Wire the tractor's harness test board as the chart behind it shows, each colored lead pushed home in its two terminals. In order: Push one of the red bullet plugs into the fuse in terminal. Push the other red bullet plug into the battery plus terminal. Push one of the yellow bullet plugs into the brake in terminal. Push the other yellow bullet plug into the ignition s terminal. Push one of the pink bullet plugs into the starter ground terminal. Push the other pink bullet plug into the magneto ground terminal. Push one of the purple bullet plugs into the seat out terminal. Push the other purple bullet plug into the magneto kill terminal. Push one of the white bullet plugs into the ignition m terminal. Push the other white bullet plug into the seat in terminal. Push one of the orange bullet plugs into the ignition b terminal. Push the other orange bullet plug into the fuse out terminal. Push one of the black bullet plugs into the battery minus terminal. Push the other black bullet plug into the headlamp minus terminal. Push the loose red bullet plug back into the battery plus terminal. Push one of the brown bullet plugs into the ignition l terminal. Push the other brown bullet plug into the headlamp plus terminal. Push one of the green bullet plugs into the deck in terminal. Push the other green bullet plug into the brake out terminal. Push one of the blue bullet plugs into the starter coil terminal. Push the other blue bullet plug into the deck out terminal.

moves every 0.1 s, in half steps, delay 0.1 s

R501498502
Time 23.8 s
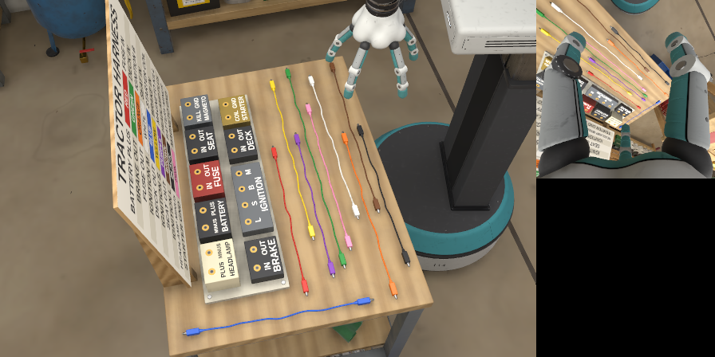C557 R541708456500600500498500400158t500410647i585472647m553573647r447573647l415472647e605607526

Ri502499499l498499499
Ri510497495l490497495
R502498503i519494489l481494489
Ri518494489l482494489
Ri516495489l484495489
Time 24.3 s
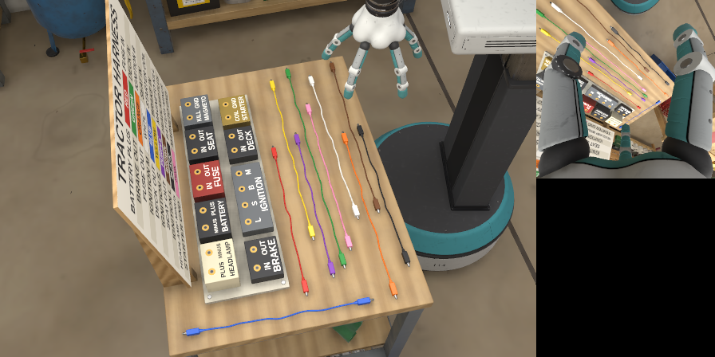C557 R542708456500600500498500400158t500410647i601467639m553573647r447573647l399467639e605607527

Ri512496491l488496491
Ri507498494l493498494
Ri504499496l496499496
hold
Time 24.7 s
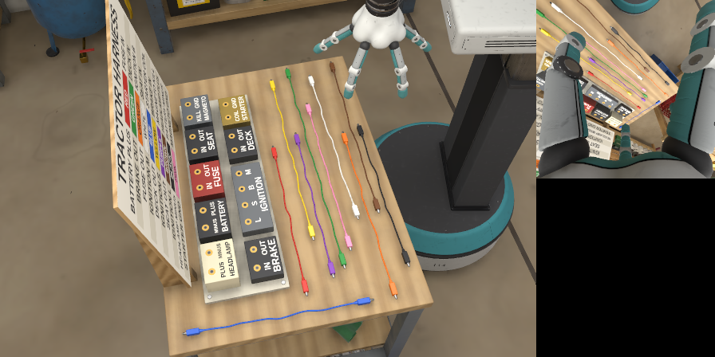C557 R542708456500600500498500400158t500410647i611464630m553573647r447573647l389464630e605607527

B500502501
B500509503
B500517507
B499526511
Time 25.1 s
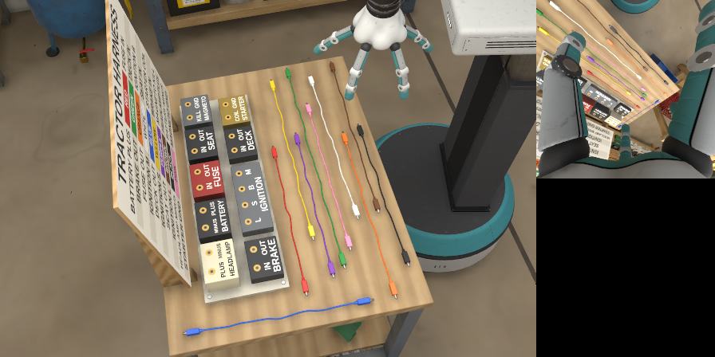C557 R543708450500600500500500400158t500410647i612464629m553573647r447573647l388464629e605607522

B499533513
B499540515
B499545518
B499550520
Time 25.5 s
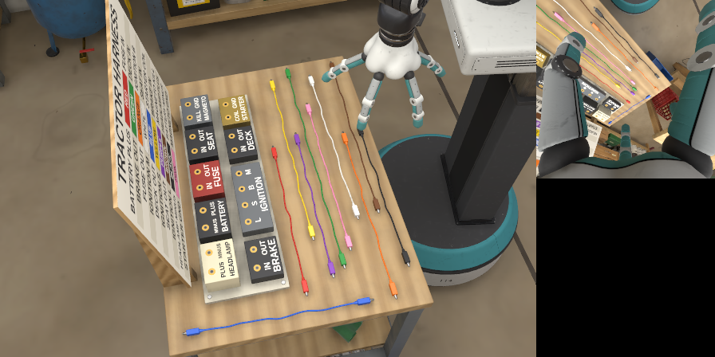C557 R548708426500600500505500400158t500410647i612464629m553573647r447573647l388464629e606607504

B498553522
B498554522
B498554522
B498553522
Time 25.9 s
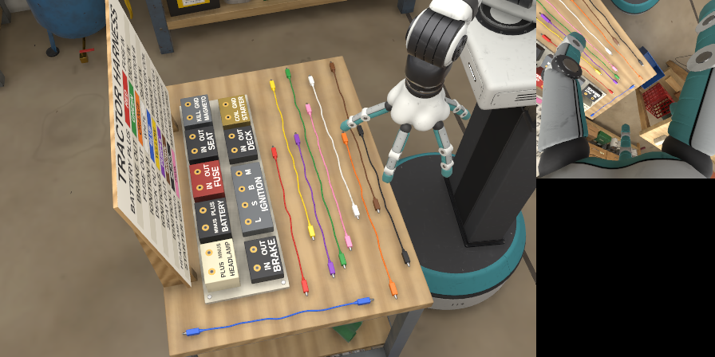C557 R556708400500600501511501401158t500410647i612464629m553573647r447573647l388464629e610607478

B499551521
B499547519
B499542516
B499535514
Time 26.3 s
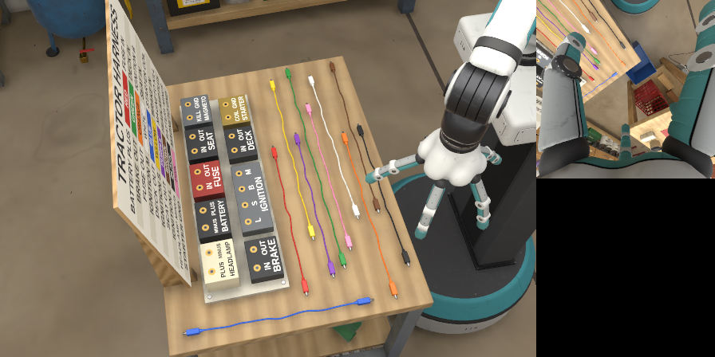C557 R565708375500600501516501401158t500410647i612464629m553573647r447573647l388464629e614607456

B499528512
B500520509
B500512505
hold
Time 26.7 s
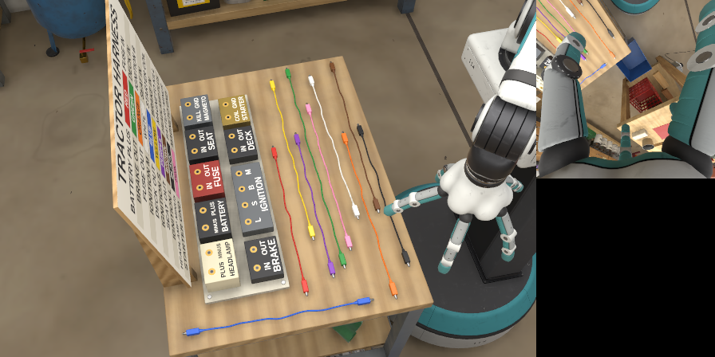C557 R569708363500600501519501402158t500410647i612464629m553573647r447573647l388464629e617607446

hold
B500500500
R502506499e498508494
R503520498e499522496
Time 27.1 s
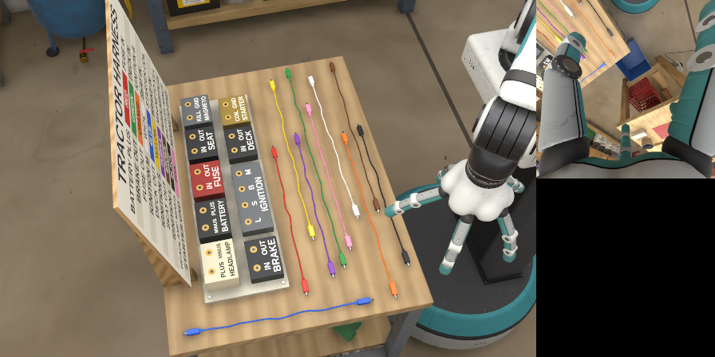C557 R569709364500600500519500402158t500410647i612464629m553573647r447573647l388464629e616608446

R501536502e499536498
R501546504e498542497
R501548504e497542495
R501542502e498540497
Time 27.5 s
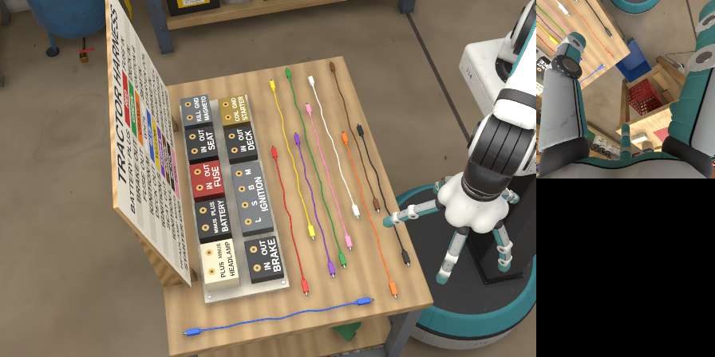C557 R569719363500600501519501402158t500410647i612464629m553573647r447573647l388464629e616616445

R501536502e499540498
R501528502e501540502
R499514503e502530503
hold
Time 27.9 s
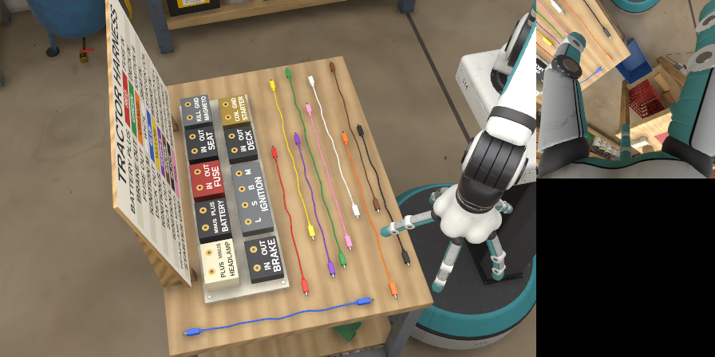C557 R569725363500600500519500402158t500410647i612464629m553573647r447573647l388464629e616624446

R502498503
R502500503
hold
Rt500501500
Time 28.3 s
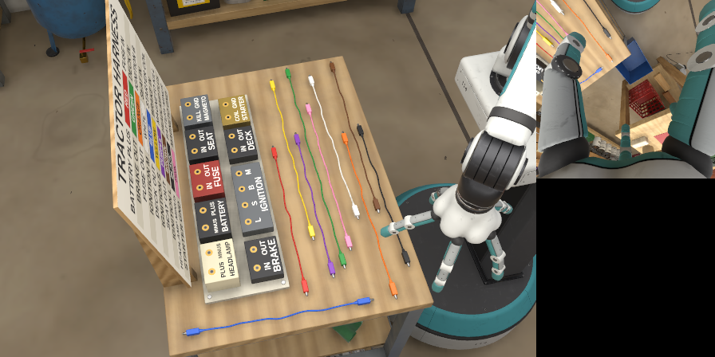C557 R569725363500600500519500402158t500410647i612464629m553573647r447573647l388464629e616624446

R487502509501508502500t500504500m498497500r502497500
R468504517503518501500t500508500m496494500r504494500
R446510524504528499500t500510500m494492500r506492500
R430518533506534501500t500510500m494491500r506491500
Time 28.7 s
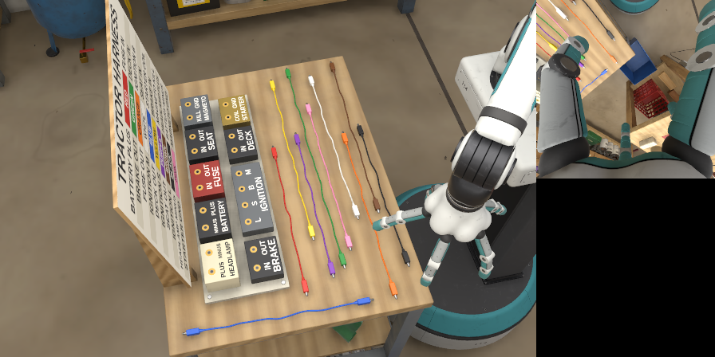C557 R561727367500600503503503400146t500420647i612464629m548566647r452566647l388464629e614625444

R423524535507536500500t500508500m494491500r506491500
R421524537507538500500t500506500m494491500r506491500
R421526537506538501500t500505500m493491500r507491500
R423524535504536499500t500505500m493491500r507491500
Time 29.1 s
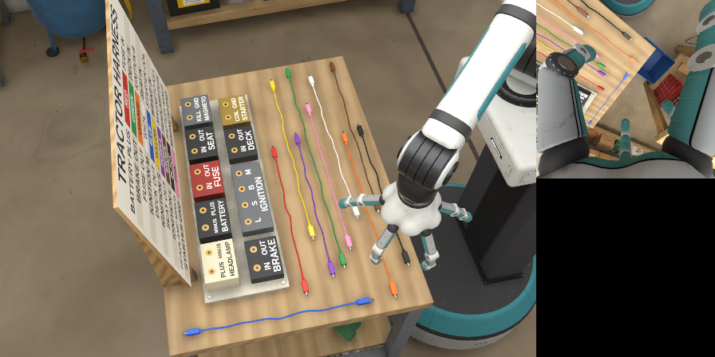C557 R545732374502600507478508403126t500427647i612464629m541556647r459556647l388464629e605628440

R424524537506536498500t500506500m493491500r507491500
R424526537506536498500t500507500m493491500r507491500
R423526535506536498500t500508500m493491500r507491500
R423524535506538498500t500509500m493491500r507491500
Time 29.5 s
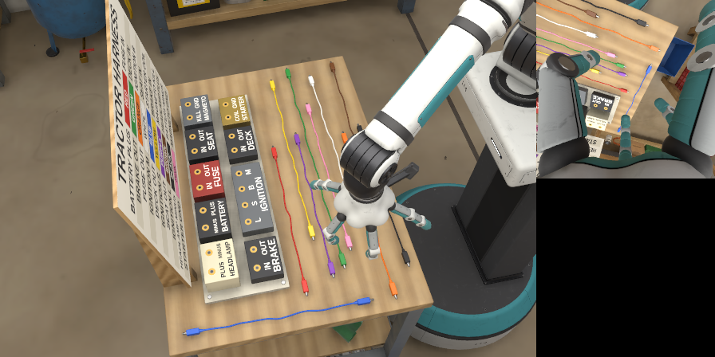C557 R528738382507599511452513413103t500435647i612464629m533546647r467546647l388464629e594634436

R423526535504538499500t500509500m493491500r507491500
R424526537504536499500t500509500m493490500r507490500
R430524535505536497500t500508500m493490500r507490500
R438522530505536497500t500509500m493490500r507490500
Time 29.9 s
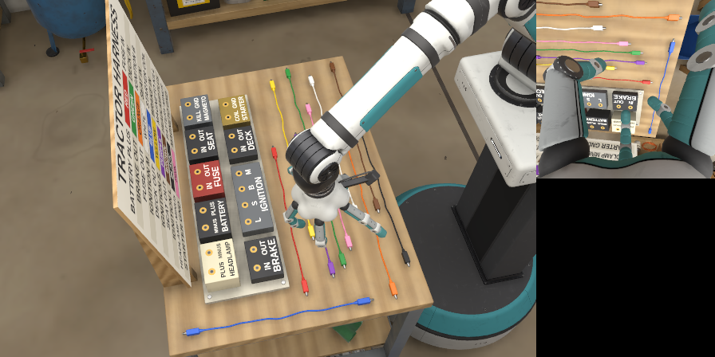C557 R511744389513598512430517431077t500446647i612464629m525535647r475535647l388464629e581642435

R455518523503530498500t500510500m493490500r507490500
R472512516502520499500t500511500m493491500r507491500
R487506509502510499500t500512499m496495499r504495499
R496502505500504500500t500512499m497496499r503496499
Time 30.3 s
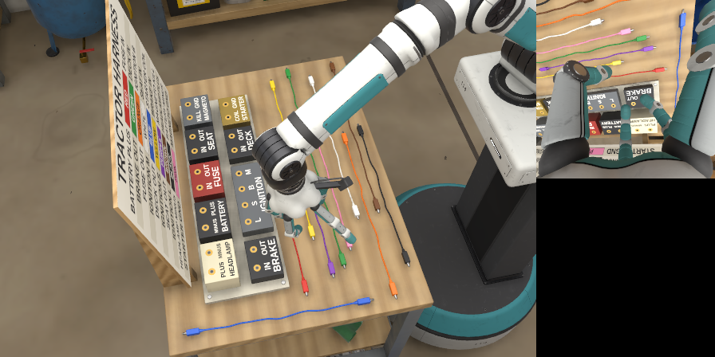C557 R503747392517598512420521444052t500459647i612464629m518525647r482525647l388464629e574648434

Rt500511500
Rt500501500
Rt500509496i499500501m494491496r506491496l501500501
Rt500502500i501500500m500499500r500499500l499500500
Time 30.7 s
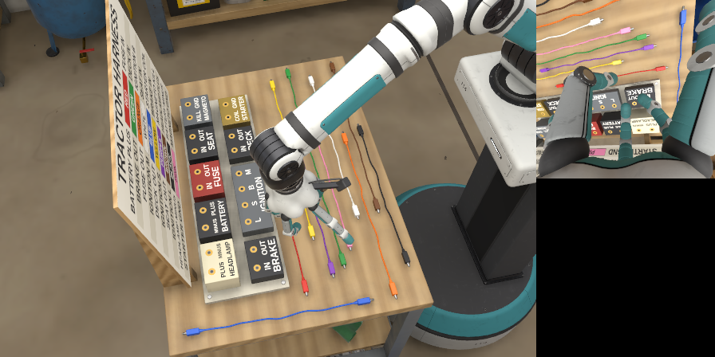C557 R503748392517598511419520444041t500467646i612464629m515522646r485522646l388464629e574648434

Rt500503501m501501501r499501501
Rt500500502
Rt500505498i498500502m498497499r502497499l502500502
R503496505t500502500i499500501m501501500r499501500l501500501
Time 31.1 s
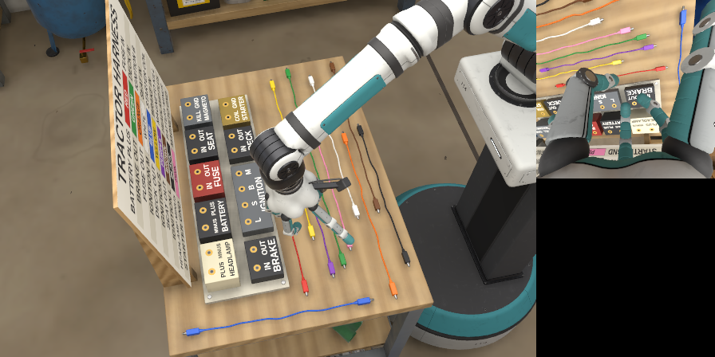C557 R503748392517598511419520444036t500473645i613463629m515521646r485521646l387463629e574648434

hold
R502496503
hold
hold
R503504498500510500500
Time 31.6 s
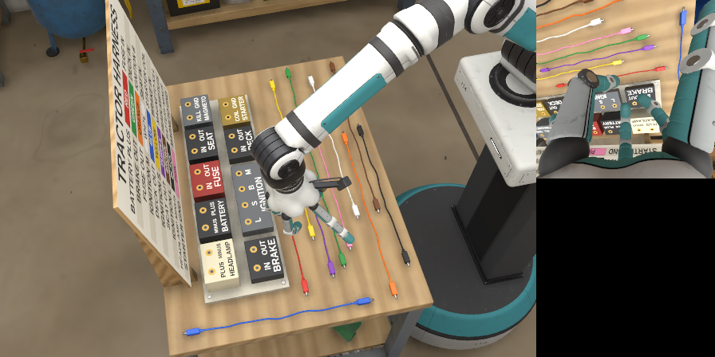C557 R503747393517598511419520444040t500472647i613463629m517522646r483522646l387463629e574647435

R504512495500520500500
R503516493500526500500
R501514494500530500500
R501514494502532499500
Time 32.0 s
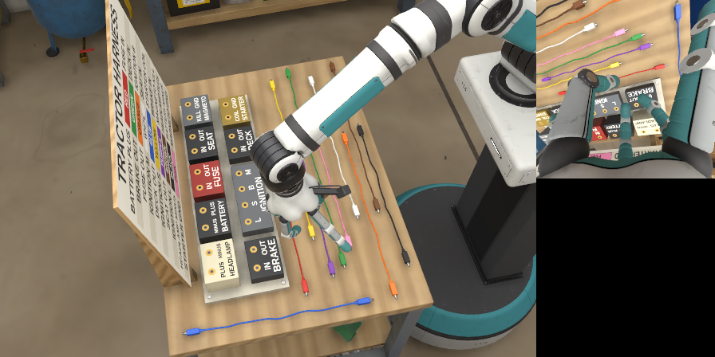C557 R504750391518598509412520458040t500472647i613463629m517523646r483523646l387463629e573649434

R501514494501532497500
R503514493499532498500
R501514494499532498500
R503514493499532498500
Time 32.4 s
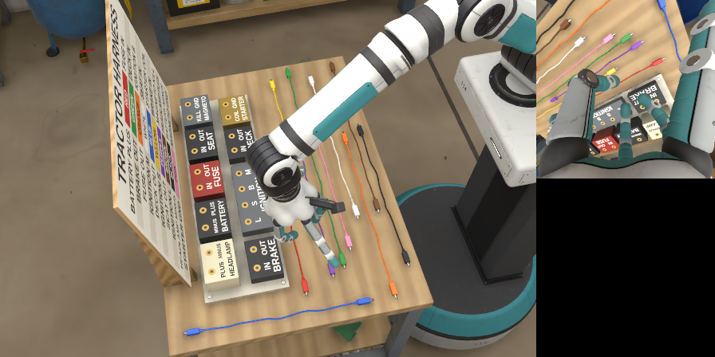C557 R504754389522598504404522484040t500472647i613463629m517523646r483523646l387463629e571651434

R501514494501530497500
R501514494501530497500
R501514494499532496500
R504514495499532496500
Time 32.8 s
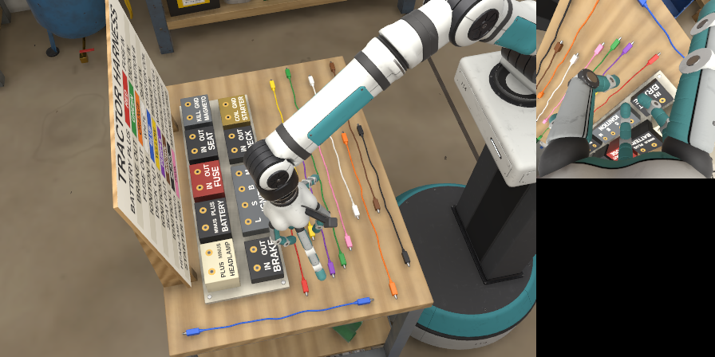C557 R504757387524597500403524504040t500472647i613463629m517523646r483523646l387463629e569653433

R502514496499532496500
R501514494497532495500
R501514494497530495500
R503514493497530492500
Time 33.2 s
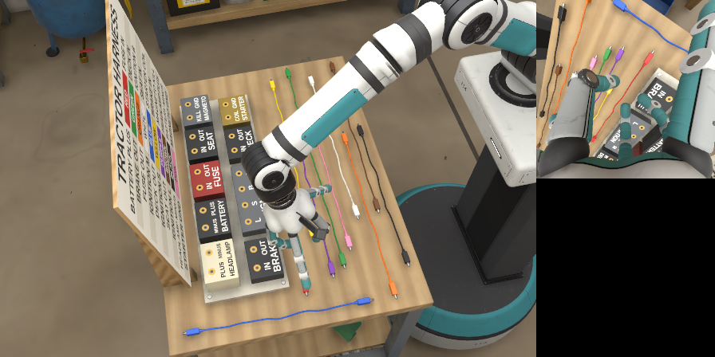C557 R504761385527596492408528528040t500472647i613463629m517523646r483523646l387463629e567655434

R503514493497532492500
R502514496496532493500
R502514496493532493500
R501514494492532491500
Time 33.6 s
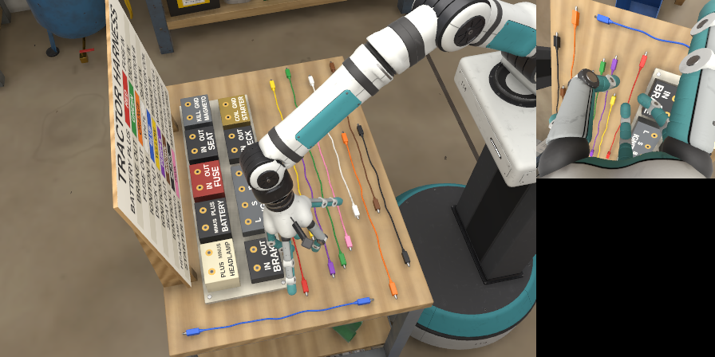C557 R504765383529594483419534548040t500472647i613463629m517523646r483523646l387463629e565656435

R501516494493530490500
R502516496493530490500
R502514496492532491500
R502514496490532492500
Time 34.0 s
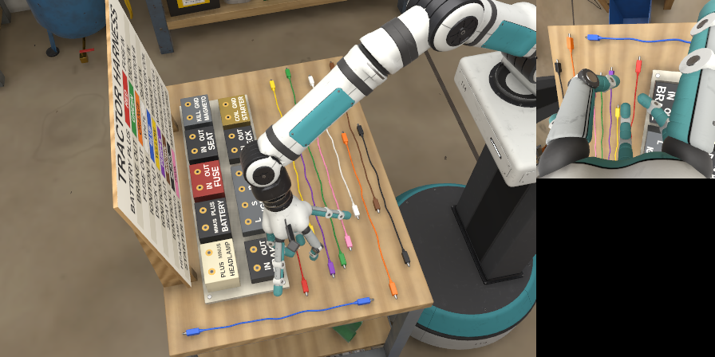C557 R504768381531591471436542564040t500472647i613463629m517523646r483523646l387463629e563658437

R504514495488532493500
R502514496488532493500
R502514496487532492500
R504516495486532493500
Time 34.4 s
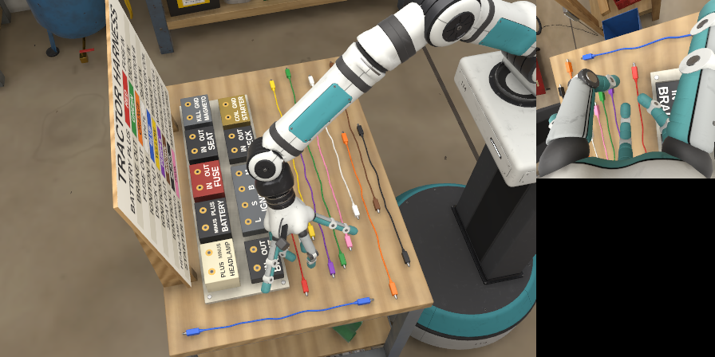C557 R504772379527586456456551574040t500472647i613463629m517523646r483523646l387463629e563657439

R504516495484530494500
R502514496484530494500
R502514496485532496500
R504514495483532497500
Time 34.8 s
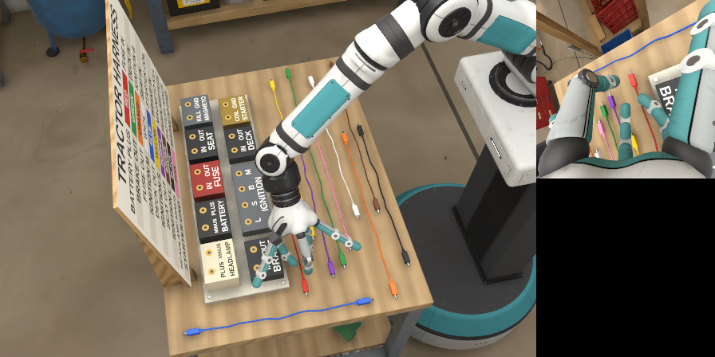C557 R504776377519579441477562575040t500472647i613463629m517523646r483523646l387463629e562657441

R504514495483530497500
R504514495487524499500
R504514495490516500500
R503508498496508501500
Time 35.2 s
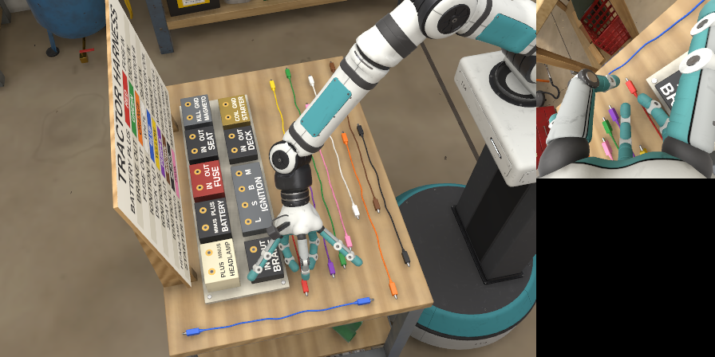C557 R504779375507572431493570571040t500472647i613463629m517523646r483523646l387463629e562657442

R501502502
R501498502
hold
hold
R503508493
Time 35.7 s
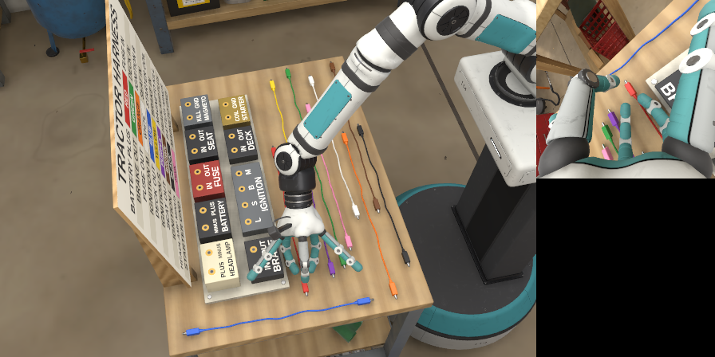C557 R504780374506571430494570571040t500472647i613463629m517523646r483523646l387463629e562657442

R503518483
R504522481
R505516482
R503512491500500500500
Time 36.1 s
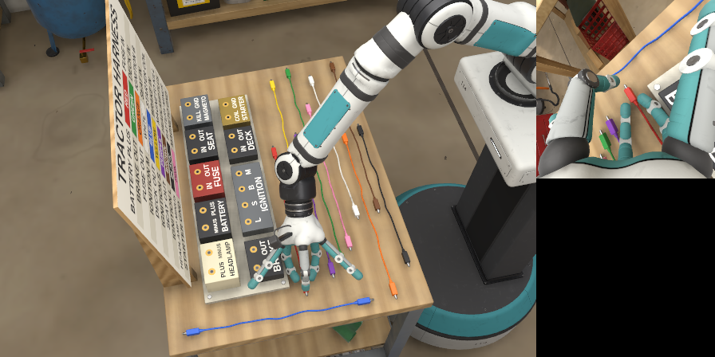C557 R505785370506571430494570571040t500472647i613463629m517523646r483523646l387463629e561660439

R502508499
hold
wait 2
R501502502t500503500m498499501r502499501
R501504502t500505500m498498501r503498501
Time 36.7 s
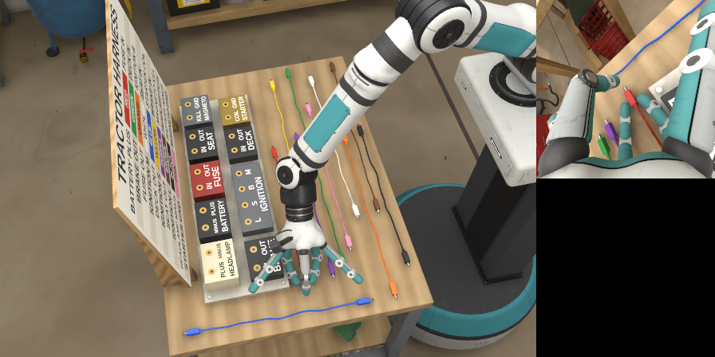C557 R505786370506571430494570571038t500472647i613463629m516521646r483521646l387463629e560661438

R501504502t500505500m498498501r503498501
R502504503t500505500m497497501r503498501
Rt500504500m497497500r503498500
Rt500508496i499500501m496496497r505496497l501500501
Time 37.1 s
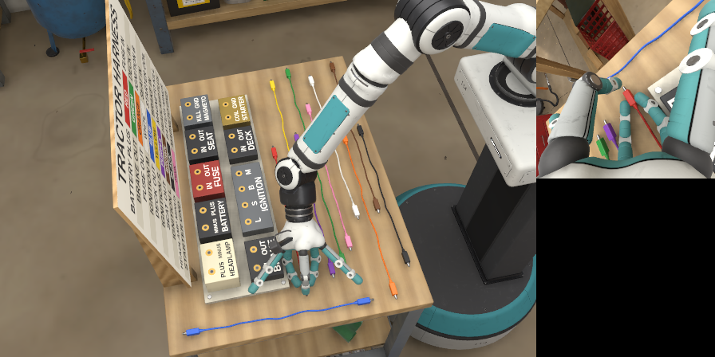C557 R505787370506571430494570571026t500479647i613463629m513516646r487516646l387463629e560662438

Rt500516491i497501503m491490493r509489493l503501503
Rt500519488i493502506m489487490r511486490l507502506
Rt500512492i493503506m490490492r510490492l507503506
Rt500505497i493502506m490493494r510494494l507502506
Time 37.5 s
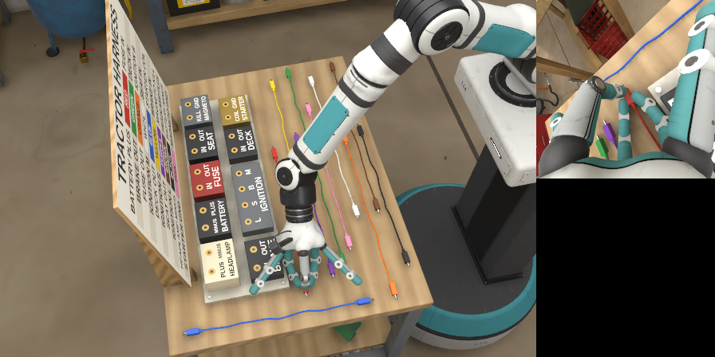C557 R505787370506571430494570571005t500496637i608465633m512508642r488507642l392465633e560662438

Rt500497504i494502505m492498498r508498498l506502505
R501498502t500493506i494502505m494502500r506501500l506502505
hold
Rt500494503m496503500r504503500
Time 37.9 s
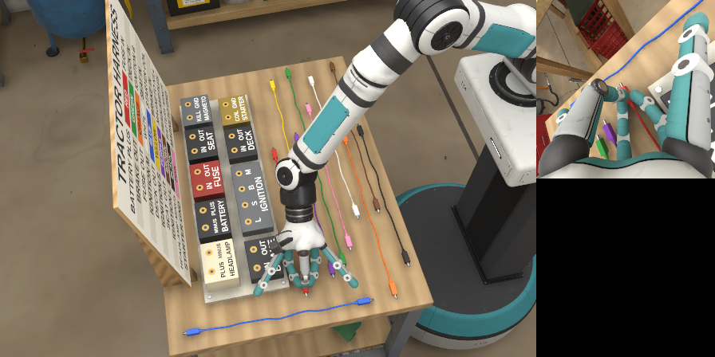C557 R505787370506571430494570571007t500493640i601467639m512508643r488507643l399467639e560662438

Rt500489506i509497493m501508504r499508504l491497493
Rm501509504r499509504
Rm500508504r500509504
Ri504499496m498506502r502507501l496499496
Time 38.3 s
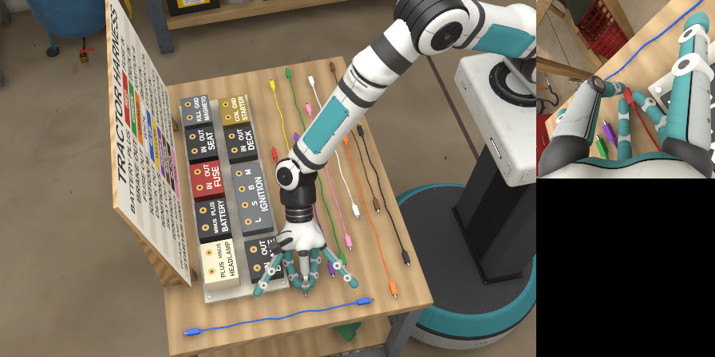C557 R505787369506571430494570571022t500482646i607465634m513514646r487514647l393465634e560662438

Rt500501500i505498495m498503501r503503500l495498495
R502498503i504499496m497500500r503500500l496499496
R502496503i504499497r503499500l496499496
R502488503i504499496m496499500r504499500
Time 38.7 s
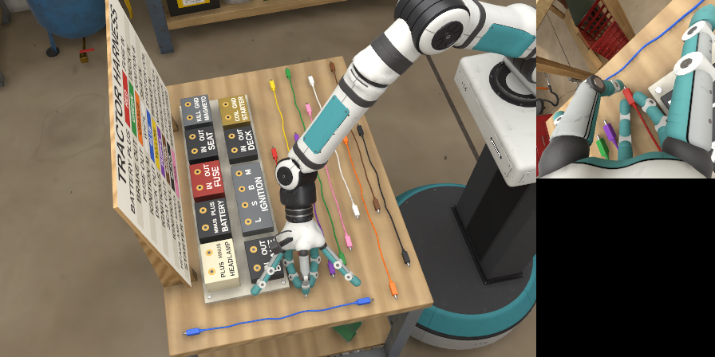C557 R505786370506571430494570571023t500482647i609465633m513516647r487516647l391465633e560662438

R501478502m496499499r504499499l496499496
R501470502r505499499l494498494
R501468502m496498498r505499498
R501468502m495498498r505498498
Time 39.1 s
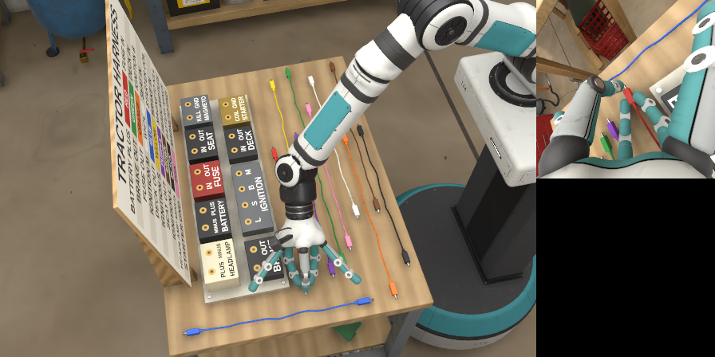C557 R505782370506571430494570571022t500482647i612464630m512515648r488515648l391465633e562658439

R501468502r505498498l496498496
R504474502r506499498
R502482503m494498498
R501488502m494498497r506499497l497499497
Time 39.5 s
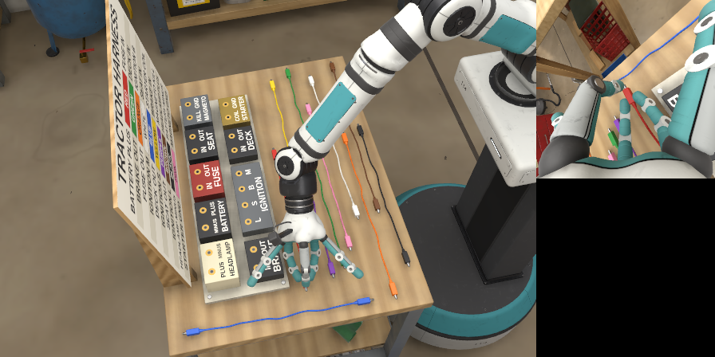C557 R505776370506571430494570571021t500482647i612464629m512515648r488515647l389464631e564655440

hold
Rm493498497r507499497
hold
hold
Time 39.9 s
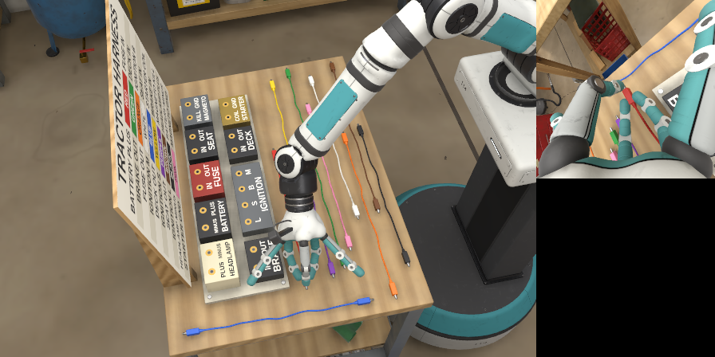C557 R505776369506571430494570571021t500482647i612464629m512514647r488514647l389464631e564655440

R492480510506490501500r508499498
R483464521513480501500m492499498
R475460531518476502500
R470464537521472505500m492498497
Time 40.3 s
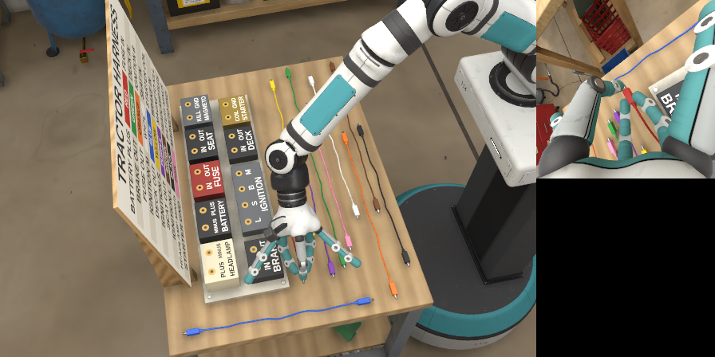C557 R502770373513577438484564575021t500482647i612464629m512514647r488514647l389464631e564654441

R466466540522470507500m491498497r509498497
R465468541522470507500
R465470541522470507500
R466472542521470510500
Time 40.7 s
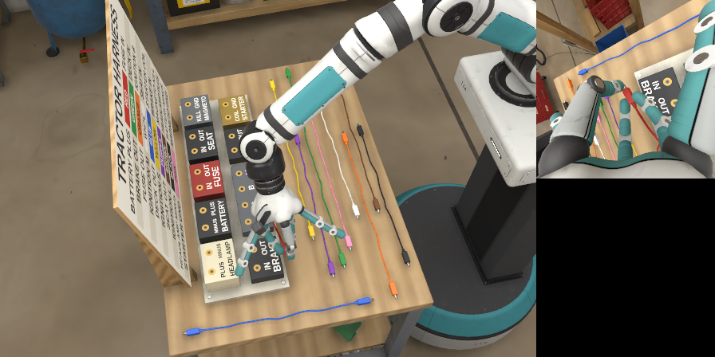C557 R493763384522588457461548578020t500482647i612464629m512514647r488514647l389464631e562656442

R466472542519470511500m490498497r510499497
R466474542518470512500
R466476542518472512500m490499496
R466474542519472514500
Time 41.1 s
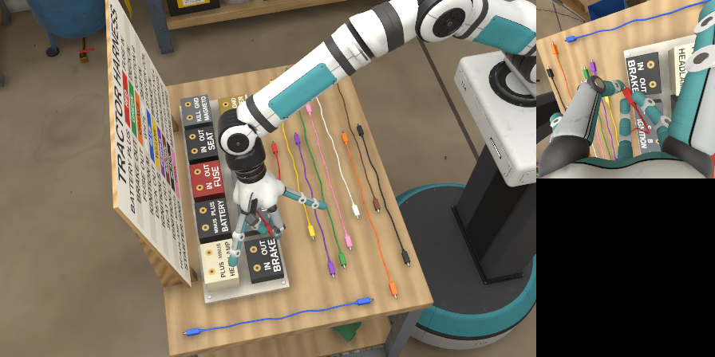C557 R486759392521594473442535574020t500482647i612464629m512514647r488514647l389464630e560659442

R467474544517470515500
R467476544516470516500m489499496r511499496
R467478544514470517500
R466478542514470517500
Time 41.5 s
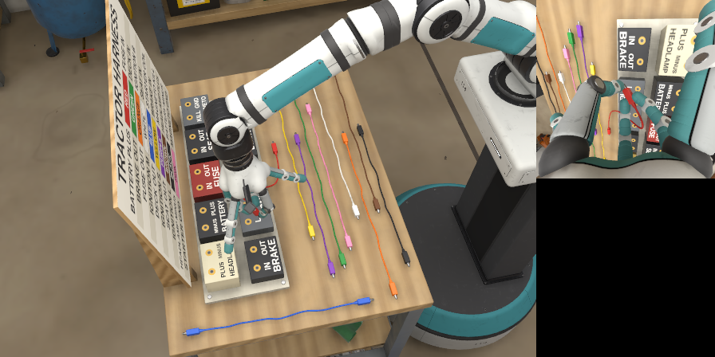C557 R477753403513599490421516559020t500482647i612464629m511514647r488514647l389464630e560659442

R467478544513470520500
R467478544512470521500r512499496
R465476545511470519500m488498496
R465480545511472519500
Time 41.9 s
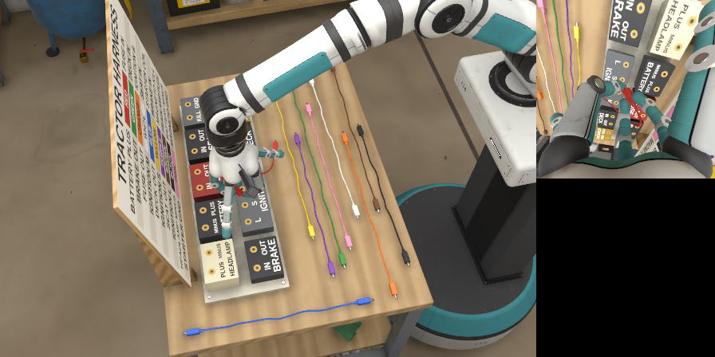C557 R469749412501600499410501543020t500482647i612464629m512514647r489514647l389464630e561657444

R465482545509472520500
R465482545507470522500
R464482546506470523500r513499496
R463486545504470524500m487498496
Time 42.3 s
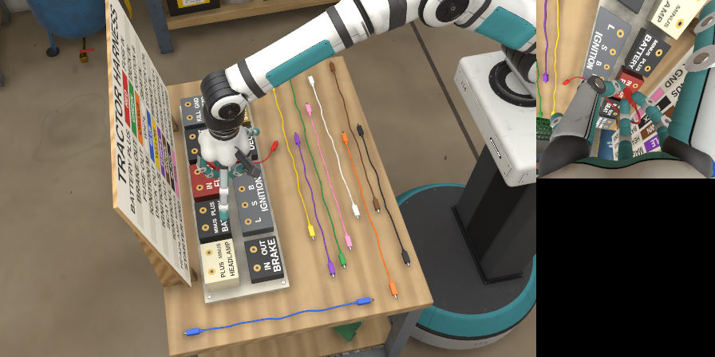C557 R460746421485599503403484521020t500482647i612464629m511514647r489514647l389464630e563653448

R463492545504470524500
R462502540503472522500
R467522527500472522500m487498495r513498495
R476544511498470523500
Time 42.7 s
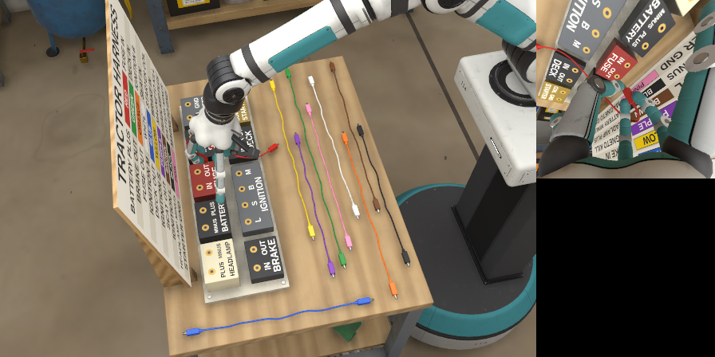C557 R452747429468595500405468499020t500482647i612464629m511514647r489515647l388464630e564651452

R485554506498470523500m486498495r514498495
R492558503497470524500m486498495
R496558501494472523500
R498554501495474521500m486498494r514498494
